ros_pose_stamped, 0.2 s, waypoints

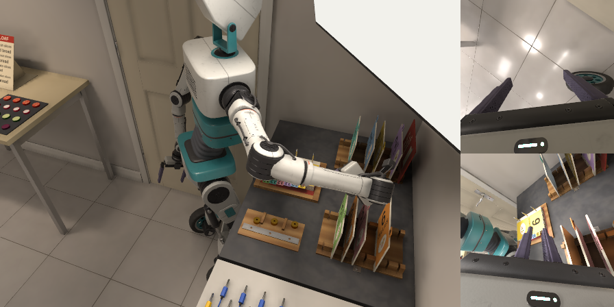R 301 -491 1043, 19 77 -60, 40 -62 -67, 22. L -181 327 393, -34 0 -94, 94 3 -34, 128. Base. Camera -289 -1131 1860, 23 71 -67, 95 -33 -2
right_pose: {position: {x: 0.3011, y: -0.4909, z: 1.0432}, orientation: {x: -0.883, y: -0.148, z: -0.174, w: 0.409}}
right_gripper: {position: 0.0224}
left_pose: {position: {x: -0.1812, y: 0.3268, z: 0.3931}, orientation: {x: -0.687, y: -0.705, z: 0.120, w: 0.125}}
left_gripper: {position: 0.1280}
base: {forward: 0.0000, left: 0.0000, turn_left: 0.000}

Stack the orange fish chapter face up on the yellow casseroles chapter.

right_pose: {position: {x: 0.3104, y: -0.5165, z: 1.0410}, orientation: {x: -0.914, y: -0.243, z: -0.128, w: 0.299}}
left_pose: {position: {x: -0.1810, y: 0.3275, z: 0.3927}, orientation: {x: -0.684, y: -0.708, z: 0.122, w: 0.126}}
